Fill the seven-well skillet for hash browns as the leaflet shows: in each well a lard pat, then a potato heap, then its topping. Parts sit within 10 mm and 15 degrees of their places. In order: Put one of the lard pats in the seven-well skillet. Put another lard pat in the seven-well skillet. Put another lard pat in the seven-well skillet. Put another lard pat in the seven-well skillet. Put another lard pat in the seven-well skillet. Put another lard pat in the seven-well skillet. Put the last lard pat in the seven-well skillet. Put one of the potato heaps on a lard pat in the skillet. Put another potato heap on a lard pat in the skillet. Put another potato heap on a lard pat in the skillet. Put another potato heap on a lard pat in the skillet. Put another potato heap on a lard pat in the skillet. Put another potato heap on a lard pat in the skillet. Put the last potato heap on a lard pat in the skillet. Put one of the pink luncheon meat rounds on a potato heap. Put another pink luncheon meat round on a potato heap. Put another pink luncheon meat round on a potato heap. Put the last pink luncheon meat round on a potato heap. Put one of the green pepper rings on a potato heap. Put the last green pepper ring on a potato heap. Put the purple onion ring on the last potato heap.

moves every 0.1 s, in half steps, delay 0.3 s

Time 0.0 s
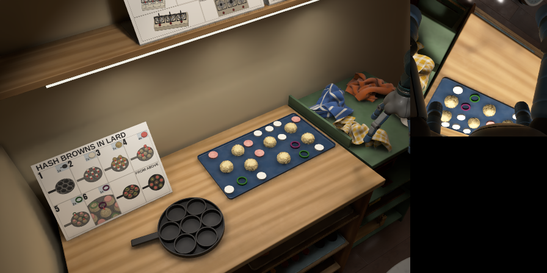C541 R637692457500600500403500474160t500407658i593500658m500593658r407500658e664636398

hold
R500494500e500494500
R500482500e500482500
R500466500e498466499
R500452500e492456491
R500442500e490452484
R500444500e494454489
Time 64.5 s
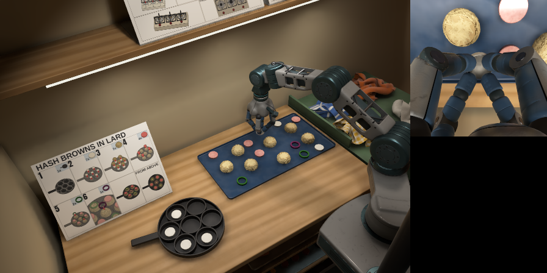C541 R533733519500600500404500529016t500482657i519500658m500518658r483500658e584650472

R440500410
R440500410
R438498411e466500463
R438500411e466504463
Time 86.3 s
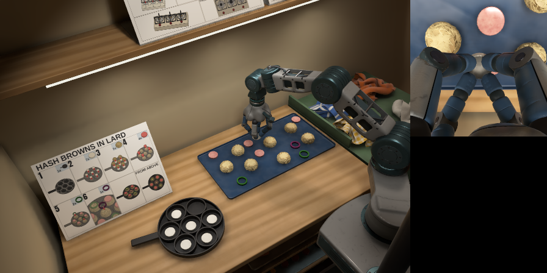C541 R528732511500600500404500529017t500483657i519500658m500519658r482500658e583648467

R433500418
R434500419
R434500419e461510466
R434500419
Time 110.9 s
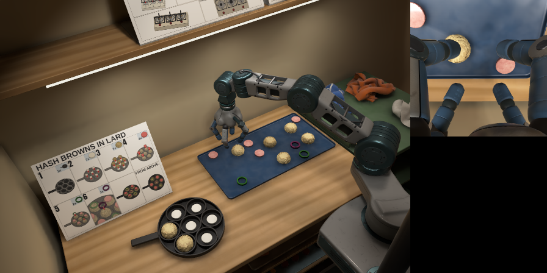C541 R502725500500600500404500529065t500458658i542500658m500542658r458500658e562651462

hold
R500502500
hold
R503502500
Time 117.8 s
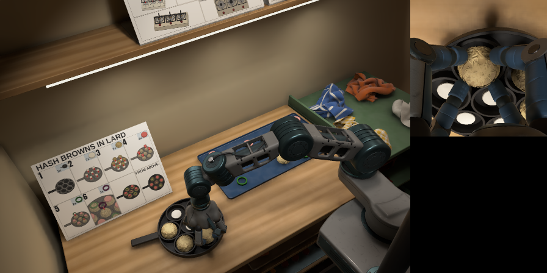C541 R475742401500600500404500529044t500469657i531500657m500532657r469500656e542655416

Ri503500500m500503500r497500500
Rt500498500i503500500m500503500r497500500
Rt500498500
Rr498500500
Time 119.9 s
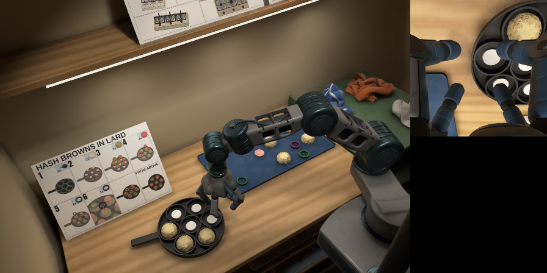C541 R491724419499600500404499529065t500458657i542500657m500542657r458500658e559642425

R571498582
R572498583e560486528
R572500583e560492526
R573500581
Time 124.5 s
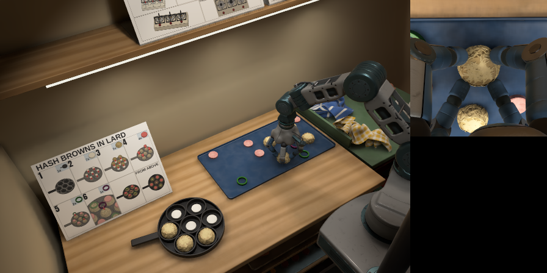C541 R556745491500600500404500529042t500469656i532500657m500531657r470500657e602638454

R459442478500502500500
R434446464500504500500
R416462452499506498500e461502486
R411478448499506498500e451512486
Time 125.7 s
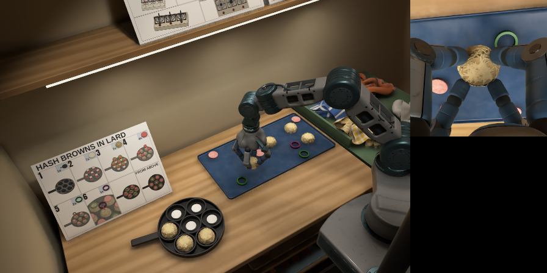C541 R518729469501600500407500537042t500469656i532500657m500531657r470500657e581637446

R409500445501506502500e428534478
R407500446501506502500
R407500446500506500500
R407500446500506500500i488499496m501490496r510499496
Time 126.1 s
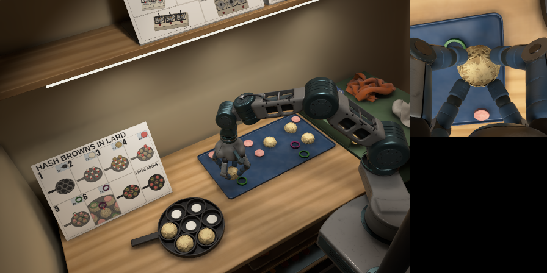C541 R498729457501600500409501542042t500469656i532500657m500531657r470500657e565643443

R407500446501506502500
R409500445500506503500
R409502445500506503500i488499495m501490496r510499496
R410504447501506502500i488499495m501490496r510499496
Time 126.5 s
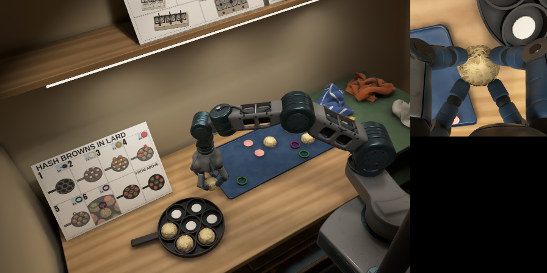C541 R478728445501600500412501547042t500469656i532500657m500531657r470500657e548650437

R422510453501506502500i488499496r510499497e426546455
R436516462501504502500i489499496r510499497e442548461
R459518478i489499496m501490497r510499497e462532471
R475516486501502502500i489499496m501490496r511499496e478518479
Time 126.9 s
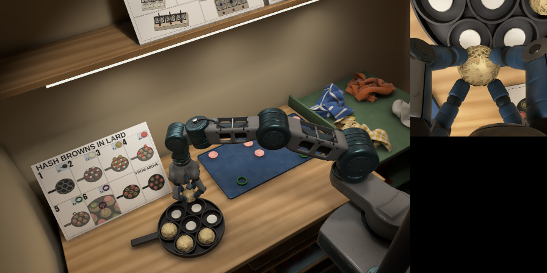C541 R458729434501600500414501551042t500469656i531500656m500530656r470500657e529658429

R490510493i489498496m501490496r511498496
Ri489498496m501490496r510498496
Ri488498496m501490496r510498496
Ri488498496m501490496r510498496
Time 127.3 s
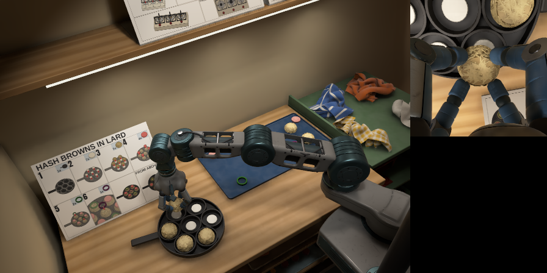C541 R448733428501600500415501553042t500469656i532500657m500531657r470500657e520666422

R498502501i488498496m501490496r510498496
R496516501i488498495m501490496r510498496
R493530497i488498495m501490496r510498496
R496536498i488498495m501490496r510498496
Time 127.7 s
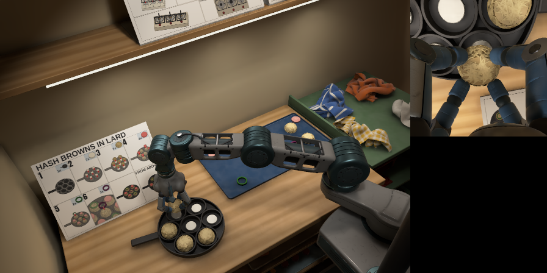C541 R448733428500600500415500553042t500469656i532500657m500530656r470500657e519666422

R499534498i489498495m501490496r510498496
R500526500i489498496m501490497r510498497
R500516500t500505498i491499497m501493497r508498497
Rt500502499i497499499m500498499r503499499
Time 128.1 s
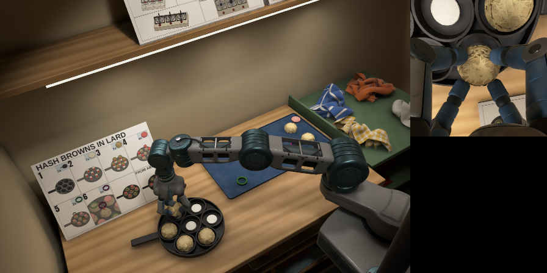C541 R447738427500600500415500553042t500469656i531500656m500530656r470500657e518669421

Rt500499500i501500500m500501500r499500500
Rt500497500i503500500m500503500r497500500
Rt500497500i503500500m500503500r497500500
hold
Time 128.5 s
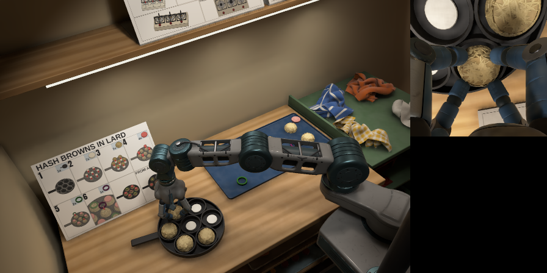C541 R447742427500600500415500553043t500469656i532500656m500531657r469500657e518670421

Rt500497500m500503500r496500500
Rt500497501i502500501m500503501
hold
hold
R500488500m500501500
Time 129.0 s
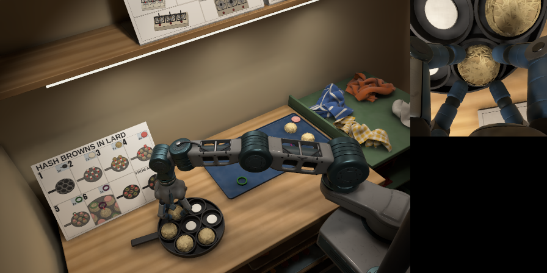C541 R447742427500600500415500553050t500465656i535500657m500535657r466500657e518670421

R500474500t500495500i505500500m500505500r495500500
R505454504
R514440512e515474511
R536436533i502500500
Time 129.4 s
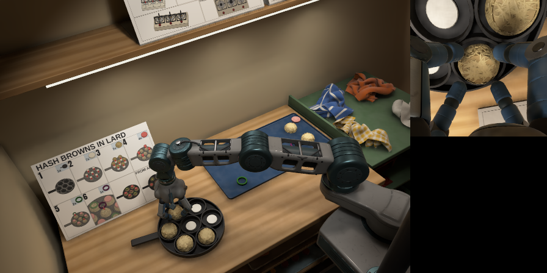C541 R447741427500600500415500553055t500463657i537500657m500537657r463500657e518670421

R559442554
R574458568
R580474573
R582488576
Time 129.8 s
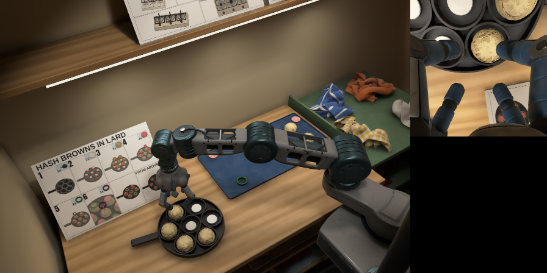C541 R452729432500600500415500553064t500458657i542500657m500542658r459500657e522663424

R582496576e574474551
R582498576e571480547
R582500576
R579498576
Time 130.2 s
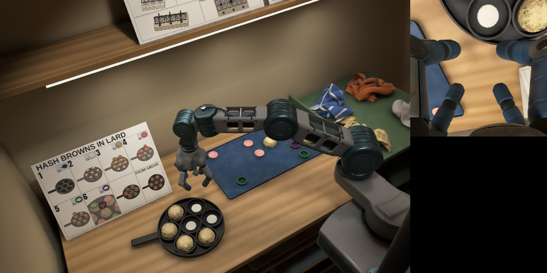C541 R469724448500600501415499553065t500458657i542500657m500542658r459500657e538653435

R579500576
R579500576
R582500576
R581498577e561490533
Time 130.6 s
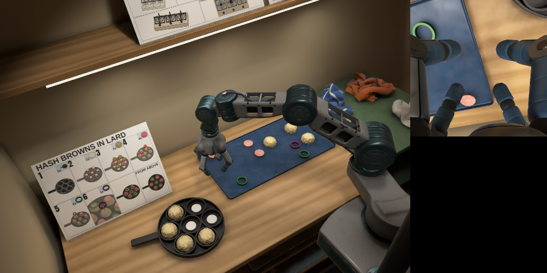C541 R486724464500600500415500553065t500458657i542500657m500542658r459500657e554648445

R581500577e558494532
R581500577e557496531
R579500576e551492530
R579500576e548494529
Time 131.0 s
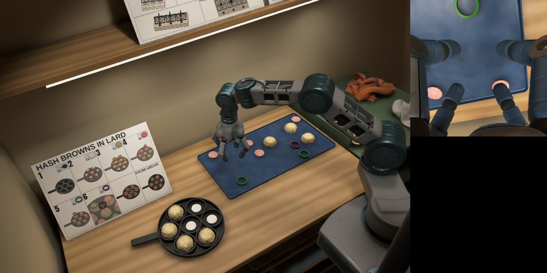C541 R503724481500600500415500553065t500458657i542500657m500542658r459500657e567644452

R579500579
R581500577
R577500575
R567506565500500500500
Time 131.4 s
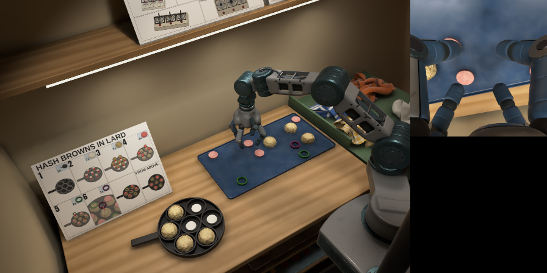C541 R521724497500600500415500553065t500458657i542500657m500542658r459500657e579643458

R553512553
R536514536
R521512522
R510508510
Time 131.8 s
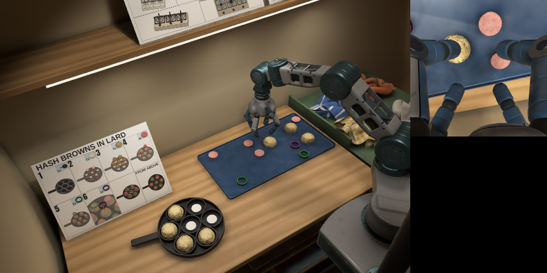C541 R536725512500600500415500553065t500458657i542500657m500542658r459500657e588642465

hold
hold
hold
R510518497
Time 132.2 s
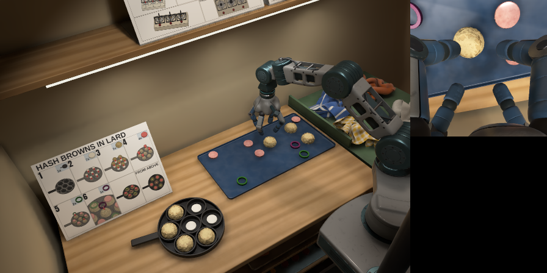C541 R540727517500600500415500553065t500458657i542500657m500542658r459500657e590643467

R522538499
R524556500e514518502
R517564500e507528507
R509560499
R502546499
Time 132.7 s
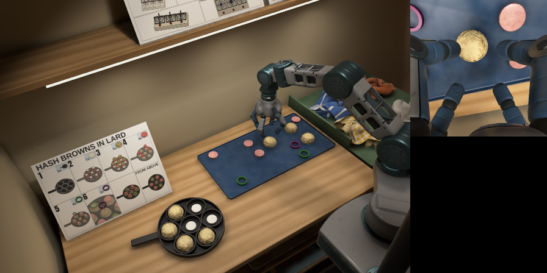C541 R543731516500600500415500553065t500458657i542500657m500542658r459500657e591644468

R499530498
R500516500
R500506500
R500502500
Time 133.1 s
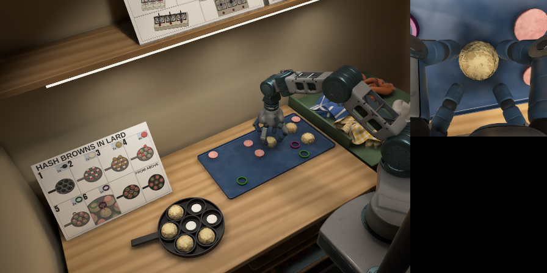C541 R545743516500600500415500553065t500458657i542500657m500542658r459500657e592649469

hold
Rt500511500i488500500m500488500r511500500
Rt500512500
Rt500512500i488500500m500488500r511500500
Rt500502499i497500499m500497499r502500499
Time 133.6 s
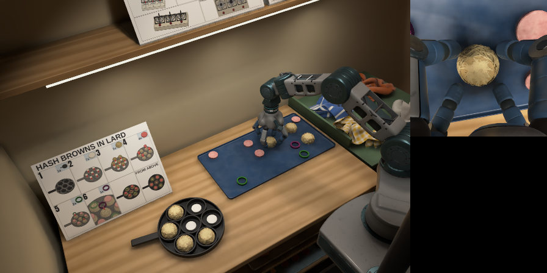C541 R545745516500600500415500553065t500458657i542500657m500542658r459500657e591650469

Rt500503498i493500497m500493497r506500498
Rt500507496i488500494m500487494r511500495
Rt500508497i487500495m500486495r512500496
Rm500487495
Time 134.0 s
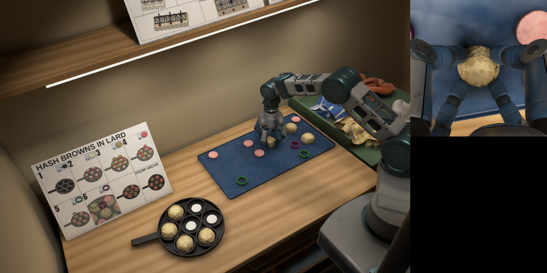C541 R545745516500600500415500553046t500468657i532500658m500532658r468500657e591650469

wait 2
R500490500
R500480500
R496462495
R491446487
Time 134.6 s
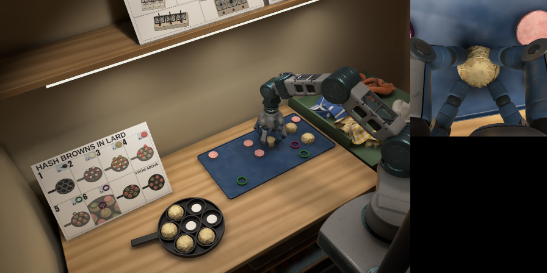C541 R545745516500600500415500553043t500469656i531500657m500531657r469500657e591650469

R471440464
R449444440
R435460424
R429478416499498498500e467490462
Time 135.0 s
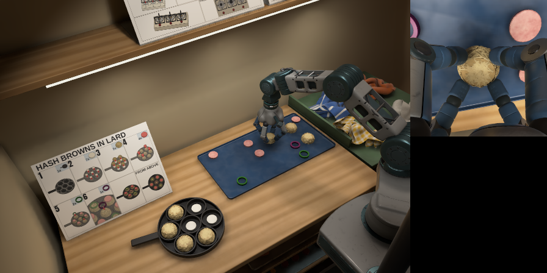C541 R544738515500600500415500553043t500469656i531500657m500531657r469500657e592646468

R430492413e466498463
R428498411500498500500e461500464
R427498412
R427500412498498501500
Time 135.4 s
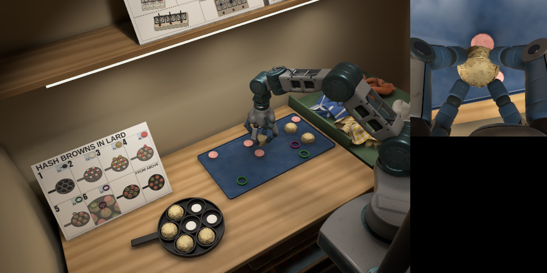C541 R531729500500600500415500553043t500469656i531500657m500531657r469500657e587641460

R428500411
R428500411500498500500
R427498412500498500500
R428500414e451514466
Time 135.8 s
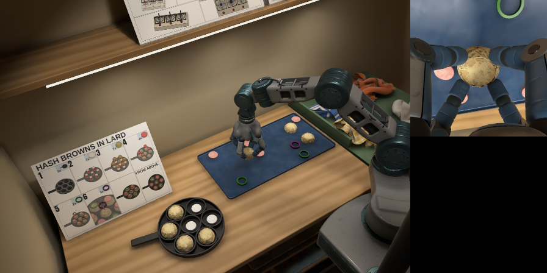C541 R516729481500600500414500552043t500469656i531500657m500531657r469500657e578641452

R430500413498498501500e449522467
R430500413
R427500412500498500500
R427500412
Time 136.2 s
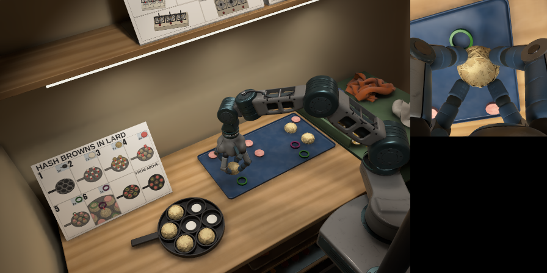C541 R500729462500600500414500551043t500469656i531500657m500531657r469500657e567643445

R428500411501498502500
R430500413
R428500414
R429504416500498500500
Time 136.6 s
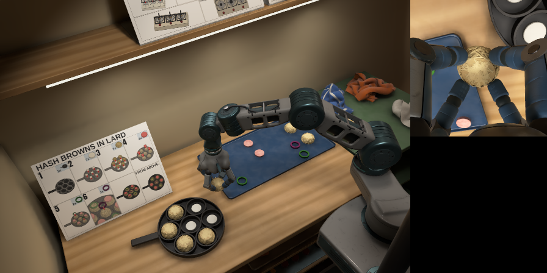C541 R484729443501600500413501550043t500469656i531500657m500531657r469500657e554647437

R440510427e444532457
R453516442e460530465
R470518462e474526477
R484518477e485514486
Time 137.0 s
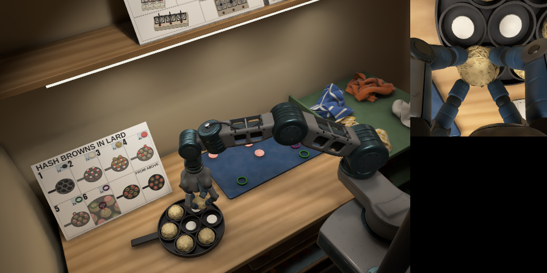C541 R469729424501600500413501549043t500469656i531500657m500531657r469500657e540652426

R493512490
hold
hold
hold
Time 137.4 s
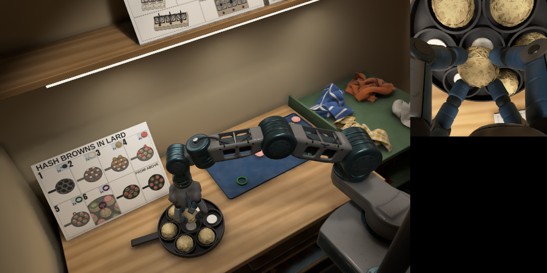C541 R462733415501600500413500549043t500469656i531500657m500531657r469500657e533657421

R499514498
R498530497
R498538497
R499536498
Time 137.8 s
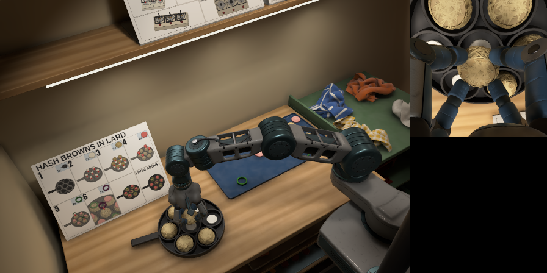C541 R461733415500600500413500549043t500469656i531500657m500531657r469500657e532657420

R500526500
R500516500t500505499i491499497m500491497r508499497
Rt500502500i497500499m500497499r503500499
Rt500499500i501500500m500501500r499500500
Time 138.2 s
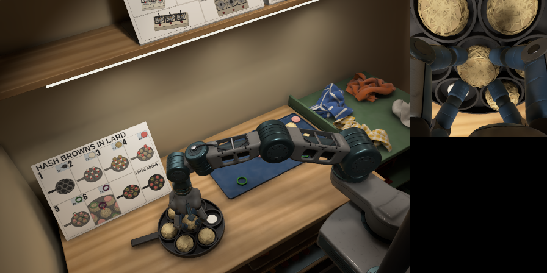C541 R461740414500600500413500549043t500469656i531500657m500531657r469500657e531660420

Rt500497500i503500500m500503500r497500500
Rt500497500i503500500m500503500r497500500
Ri503500500m500504500r497500500
Rt500498500i503500500r497500500
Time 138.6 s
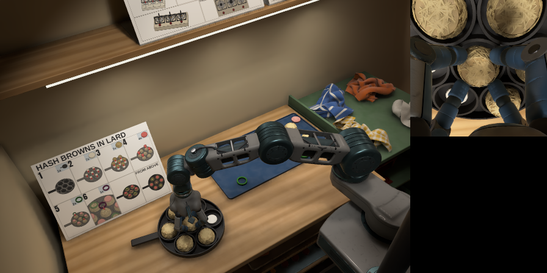C541 R461742414500600500413500549045t500468657i532500657m500532657r468500657e531661420

Rt500498500i503500500m500503500
hold
Rr499500500
Rt500499500
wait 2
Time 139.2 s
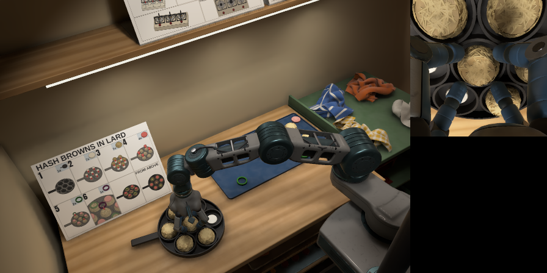C541 R461742414500600500413500549055t500463657i537500657m500537657r463500657e531661420

R502488499
R503474500t500495500i505500500m500505500r495500500
R506454505
R514440512
R535436529e540464521
R557442548e559462534
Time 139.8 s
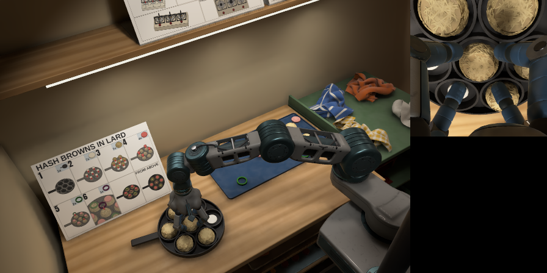C541 R461739414500600500413500549060t500460657i539500657m500540657r461500657e531660420

R574458562
R580474566
R582490566
R581496567
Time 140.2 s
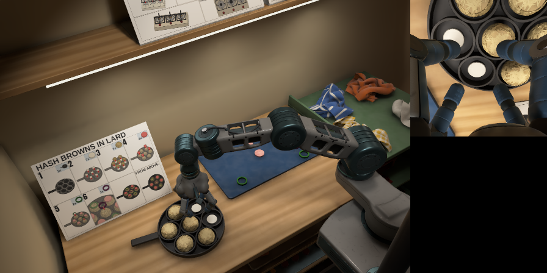C541 R470726422499600500413499549065t500458657i542500657m500542657r459500657e540652424

R582498569
R581498567
R581498567e573480529
R582500569
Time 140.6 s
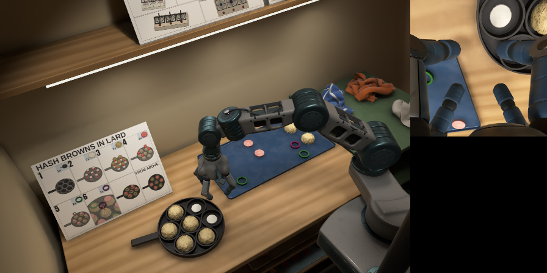C541 R487724436499600500413499549065t500458657i542500657m500542657r458500657e556644432

R582500569
R581500567
R581498567
R582498569
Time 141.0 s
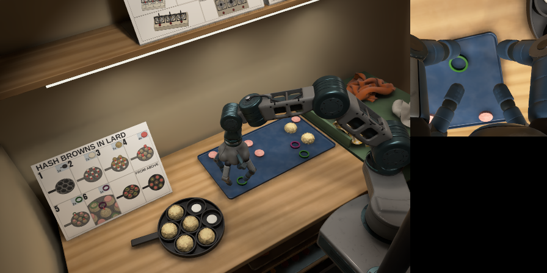C541 R505724451500600500413499549065t500458657i542500657m500542657r458500657e572638438

R582500569
R581500567
R581500567
R580500570e553498519
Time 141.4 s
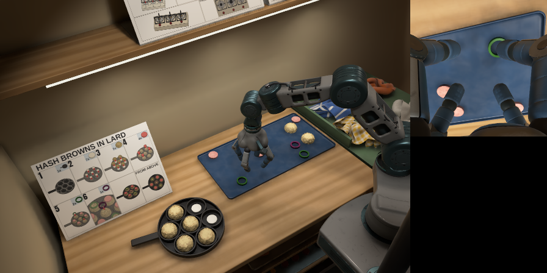C541 R523723466500600500413500548065t500458657i542500657m500542657r458500657e585634443

R580500570e553500519
R582500569e547500518
R581500567
R579500569
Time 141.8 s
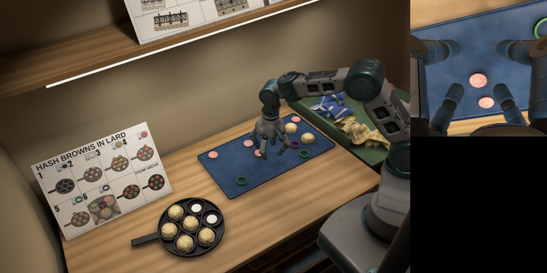C541 R540724481500600500413500548065t500458657i542500657m500542657r458500657e597631447

R580500570500500500500
R582500569
R581500567
R578502567
